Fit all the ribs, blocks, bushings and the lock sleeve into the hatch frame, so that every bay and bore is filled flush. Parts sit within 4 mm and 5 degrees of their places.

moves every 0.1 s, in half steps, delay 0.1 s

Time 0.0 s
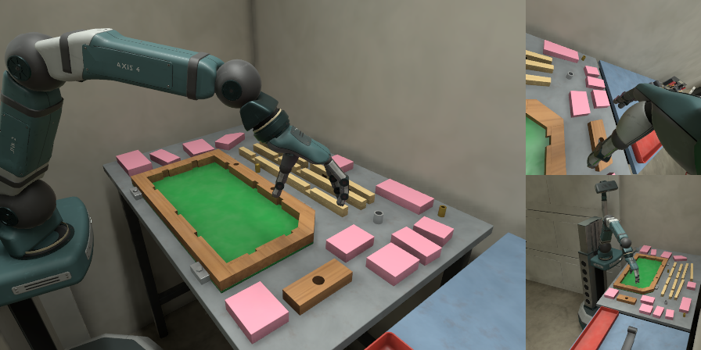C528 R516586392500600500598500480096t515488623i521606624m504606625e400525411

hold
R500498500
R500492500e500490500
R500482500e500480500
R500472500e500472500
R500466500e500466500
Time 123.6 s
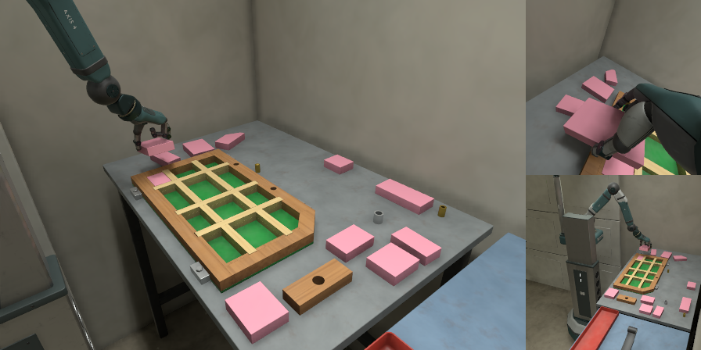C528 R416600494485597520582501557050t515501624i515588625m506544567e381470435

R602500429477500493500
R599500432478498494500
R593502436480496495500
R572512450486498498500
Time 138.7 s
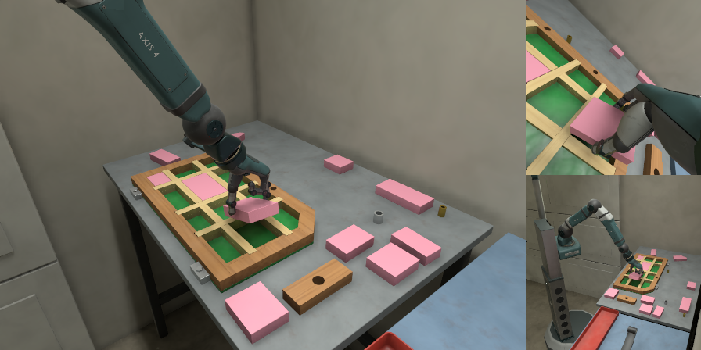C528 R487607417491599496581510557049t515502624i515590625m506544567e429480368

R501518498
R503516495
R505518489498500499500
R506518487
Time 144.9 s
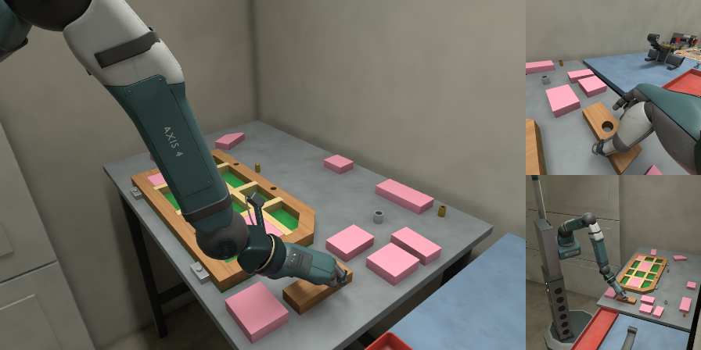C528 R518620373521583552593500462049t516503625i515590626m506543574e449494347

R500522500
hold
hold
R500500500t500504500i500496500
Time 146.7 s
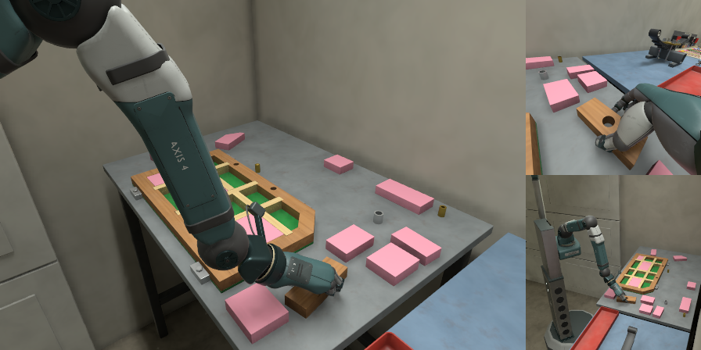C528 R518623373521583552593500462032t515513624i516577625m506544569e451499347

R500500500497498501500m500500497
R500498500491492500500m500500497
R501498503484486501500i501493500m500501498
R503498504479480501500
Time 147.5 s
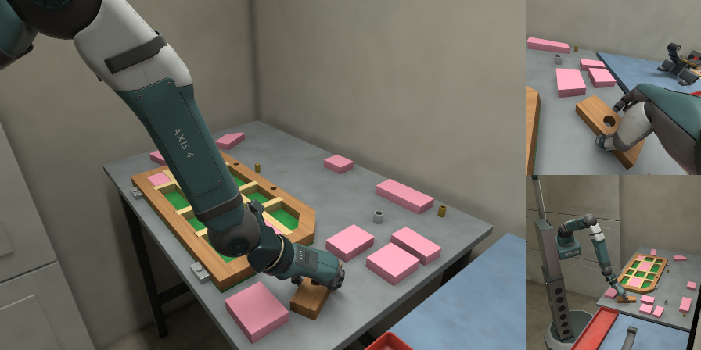C528 R518623373511593535598495483032t516514624i515577626m506544565e450496347

R502498505477476502500
R502498505477474502500
R502498505477474502500
R500498504479476501500
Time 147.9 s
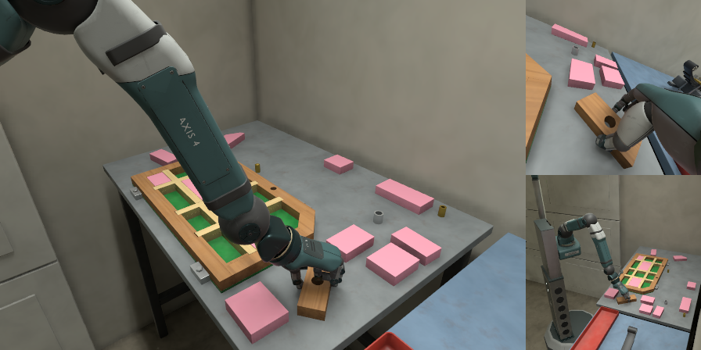C528 R519623374503598520600496503031t516514624i515577626m506544565e449495348

R500498504479476501500
R501498503481476502500
R501500503483480503500
R501500503490488502500
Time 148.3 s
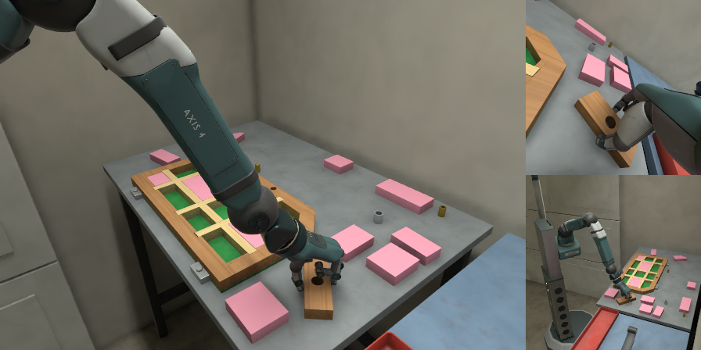C528 R519623374500600505598499521031t516514624i515576626m506544565e449495349

hold
hold
hold
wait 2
R499500502t500503500i500497500
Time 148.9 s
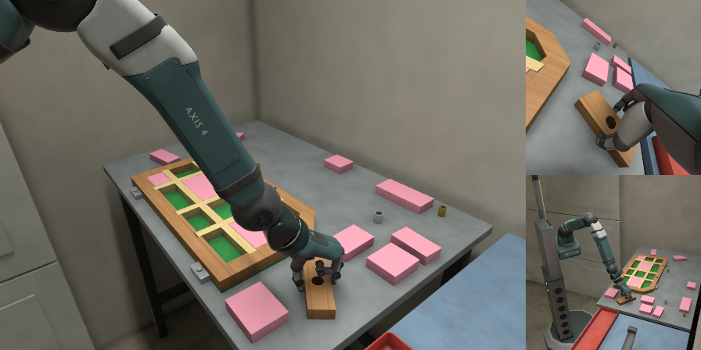C528 R519623374499600503597500524031t516514624i515576626m506544565e449495349

R499498502t501500500i500500501
Rt500498500i500502500
Rt500496500i500504500
R501500498506508501500t499495500i500504499
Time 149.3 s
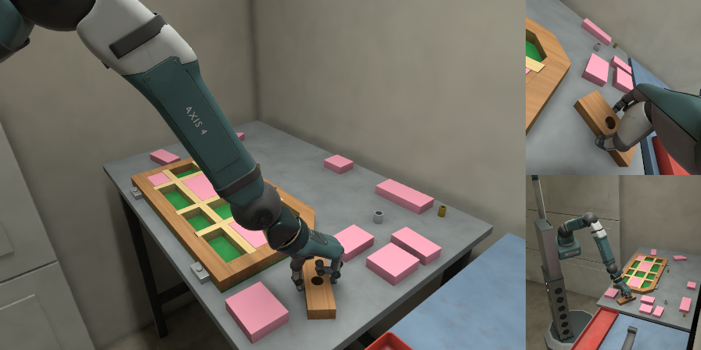C528 R519623374499600503597500524033t516513624i515578626m506544565e449495349

R500500496513520500500t500498500i500505500m500500502
R498500495519526502500m500499505
R498498495519526502500t500499500i500504500m500499507
R500498496519524502500
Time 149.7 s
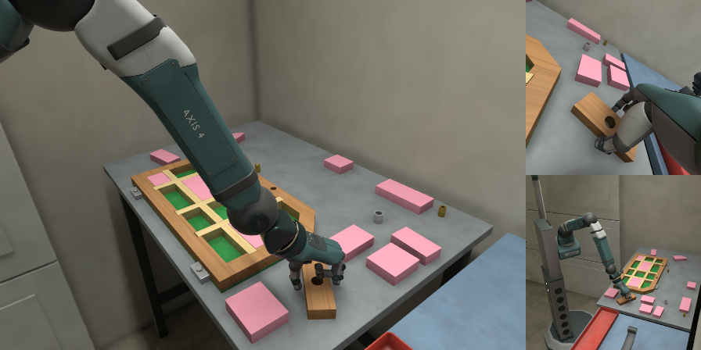C528 R519623374499599513600500510038t516510624i515583626m506544568e449495349

R497498496517522501500m500500504
R499500497511514501500
Rm500500502
R500500500
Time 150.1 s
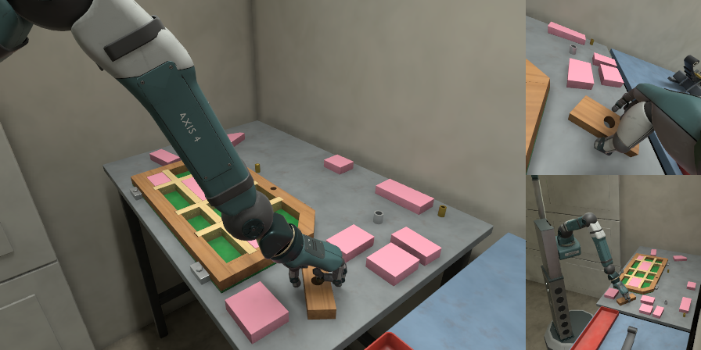C528 R518623373501597523600500496040t515509624i515585626m506543573e449494348

Rt500506500i500497499
Rt500505500
Rt500505500i500496500
Rt500504500i500495500
Ri500495500
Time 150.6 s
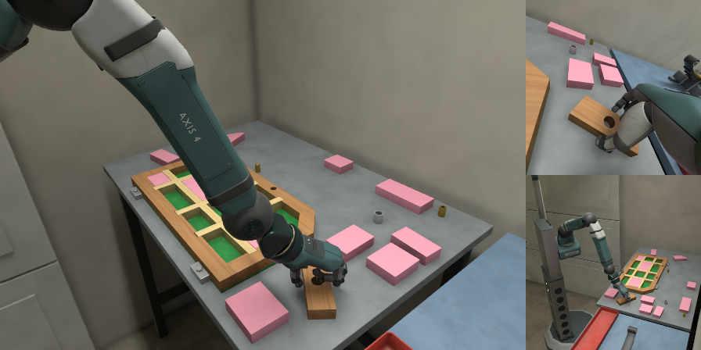C528 R518623373501597523600500497034t515513624i515582625m506543574e449494348

Rt500503500i500495500
Rt500503500i500495500
Rt500499500i500499500
Rt500504500i500497500m500500499
Rt500506499i500495499m500500497
hold
Rt500507499i500493499m500500497
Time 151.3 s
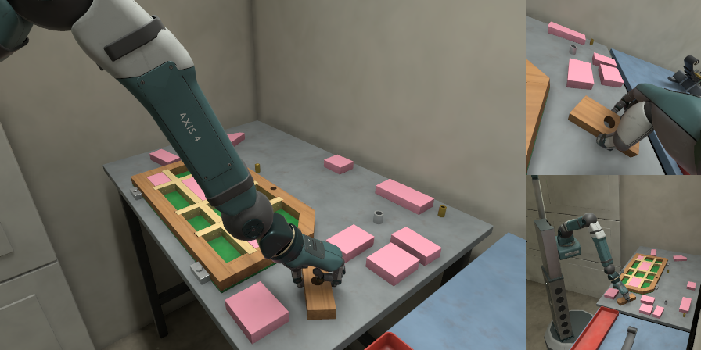C528 R518622373501597523600500497028t515516624i515576625m506543572e449494348

Ri501493500m500500497
Rm500500497
Rm500500497
R500498500
R500490500m500500497
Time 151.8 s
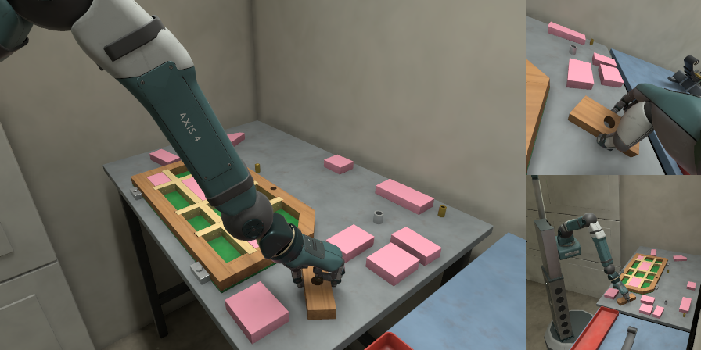C528 R518622373501597523600500497028t515516624i515576626m506543568e449494348

R499476502
R496450505500498500500
R486430511m500501498
R467428531501494503500
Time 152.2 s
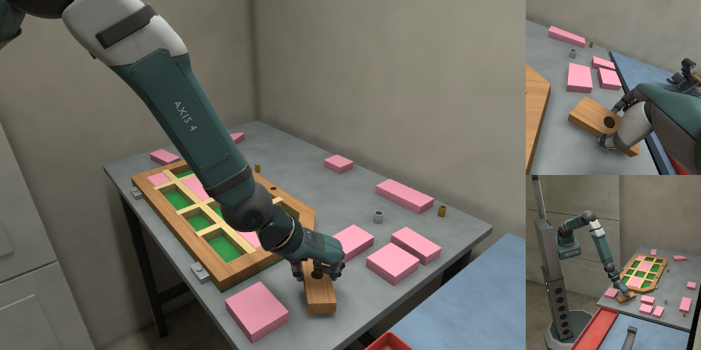C528 R518617374501597523600500497028t515516624i515576626m506543566e446490347

R445442551500490504500
R426468571502486505500
R416488584502484505500
R411498588502482505500
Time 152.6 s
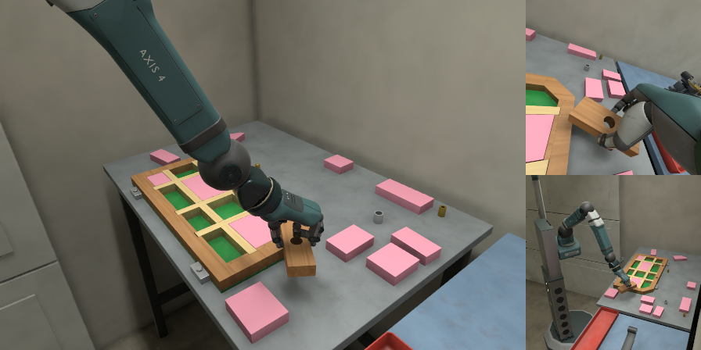C528 R507605384497597524600502504029t515516624i515576626m506545564e437479351

R408500591502480505500
R407500593502480505500
R407500593502480505500
R405500592502480505500
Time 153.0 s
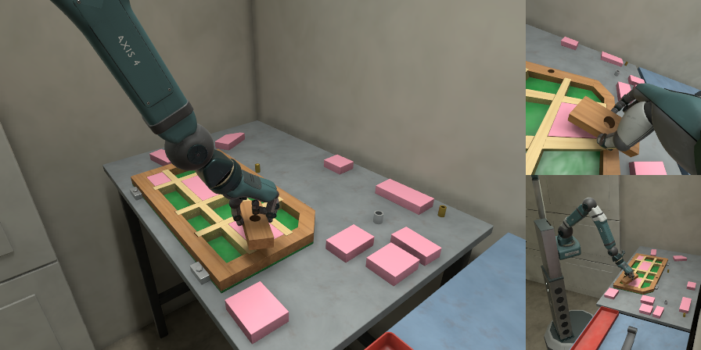C528 R487604403490597524598505519029t515516624i515576626m506545564e429475360

R405498592501478507500
R405500592501478507500
R406500595502478505500
R404500594501478507500
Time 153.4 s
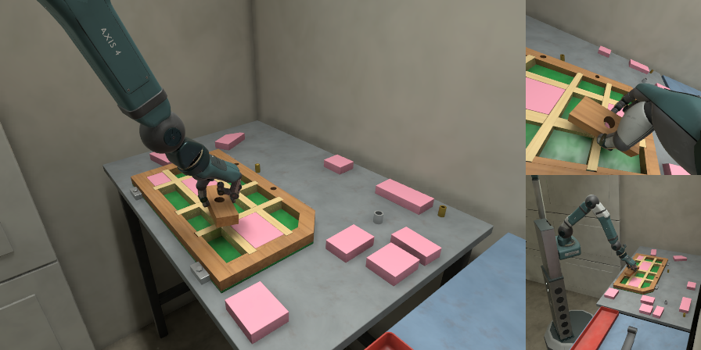C528 R467604422482596522593509534029t515516624i515576626m506545564e421474369

R405500592499478506500
R409504589499480506500
R414508583500482504500
R433518566500486504500
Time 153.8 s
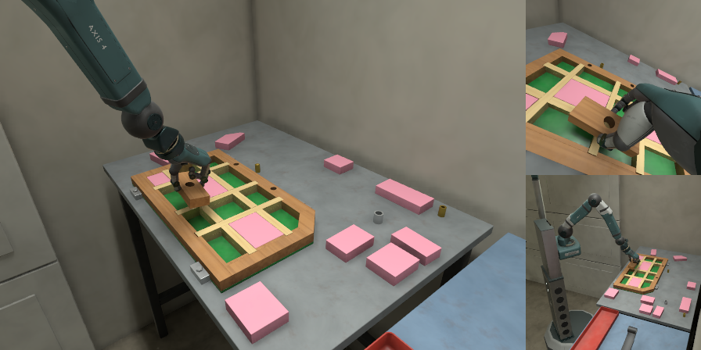C528 R448605441475595518586514549029t515516624i515576626m506545564e412476378

R452528546501490503500
R473522525
R489508510500498500500
hold
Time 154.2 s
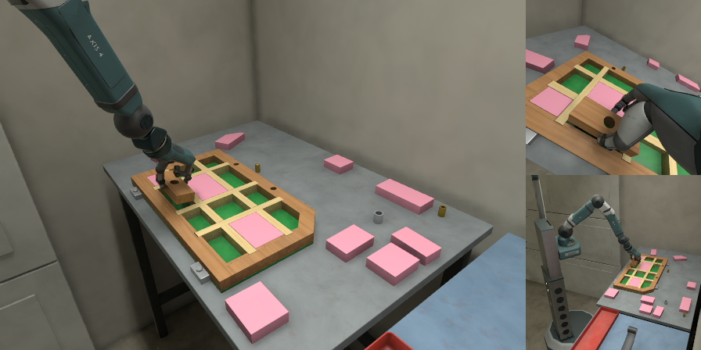C528 R437609451471594516582515556029t515516624i515576626m506545564e409480385

R500500500
hold
Rt501507500
hold
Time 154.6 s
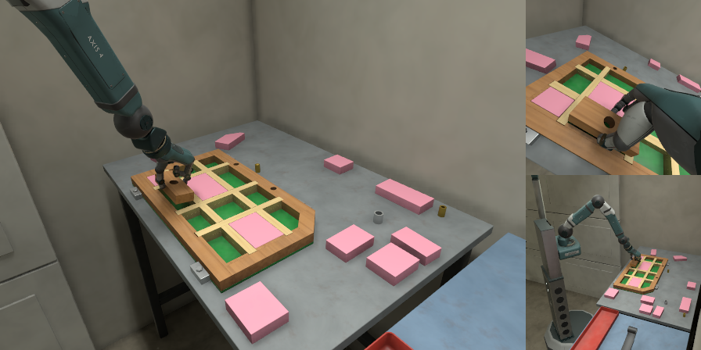C528 R437610451471594516581515556029t515516624i515576626m506545564e409480386

R501506498503502499500
R501514498504504500500
R500516500504504502500
R499514502
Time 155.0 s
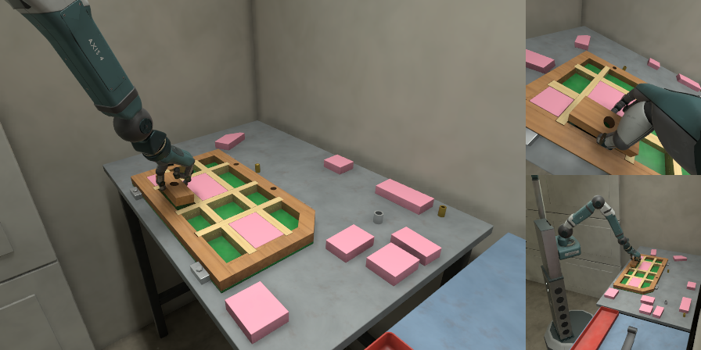C528 R437611451472594518582514555029t515517625i515576626m506545564e409481386

R499512502503502499500
R497510501
R497506501500500500500
R496504503500500500500
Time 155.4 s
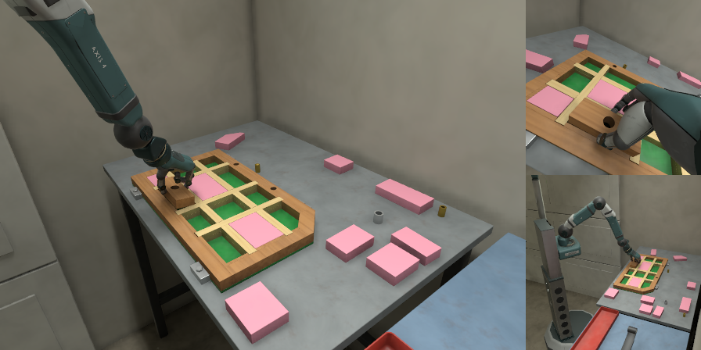C528 R436614452472594520583514554029t515517625i515576626m506545564e410483388

R496504505
R497502505
R497502505502500501500
R497504507
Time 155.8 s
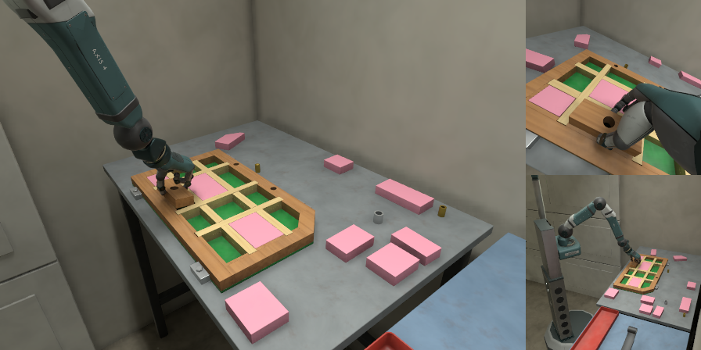C528 R436615452471594520583514554029t515517625i515576626m506545564e410484388

R501504507500500500500
R508502506
R506504501506500496500
R500506496514500493500
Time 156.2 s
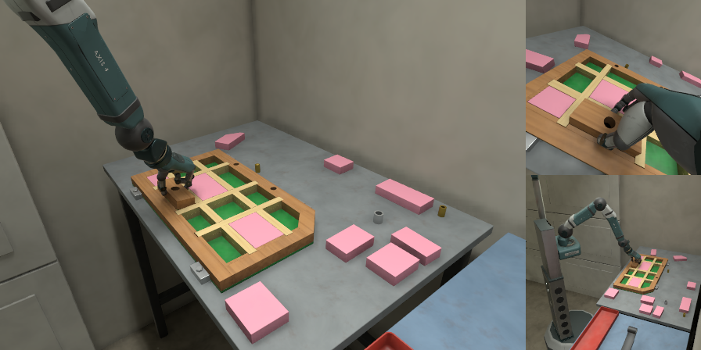C528 R436616453471594520583514554029t514516625i515576626m506545564e410485389

R498506495515502492500
R498504495512500493500
R496506494512500494500
R495508496511502496500
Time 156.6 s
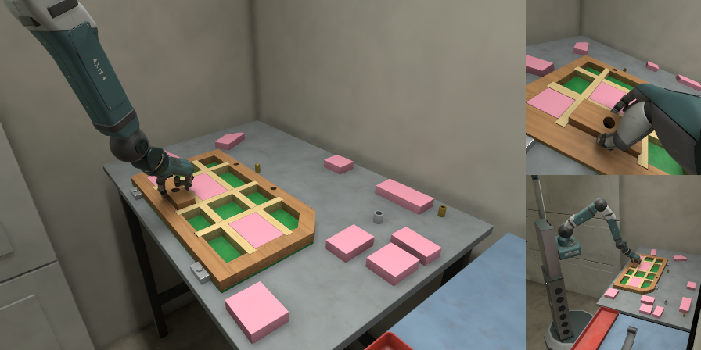C528 R436617453476593529583504555029t515516625i515575626m506545564e410486390

hold
R498502499
R500502500501500498500t502507499i500494499
hold
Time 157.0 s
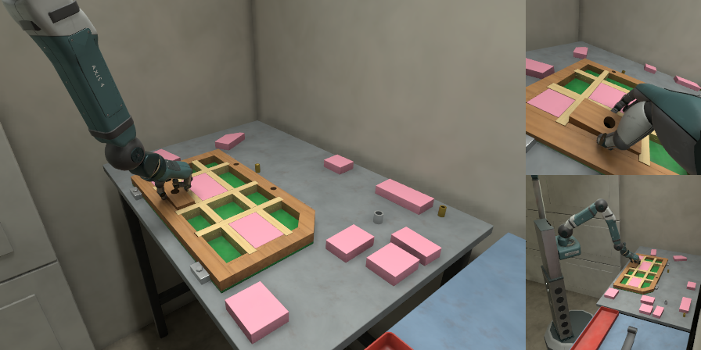C528 R436617452478591534584500554029t515517625i515576626m506545564e411488391

hold
Rt501505499i500495499
Rt500502500i500498500
Rt500499500i500501500
R500502500500500500500t500496500i500503500
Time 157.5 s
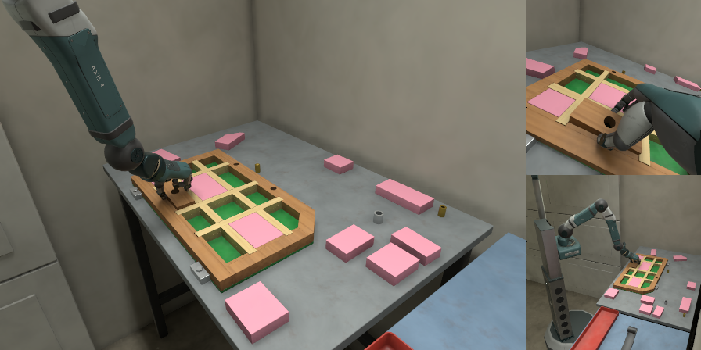C528 R436617452479591534584499554029t515517624i515577625m506545564e411488391

Rt500494500i500504500
hold
hold
Rt500494501
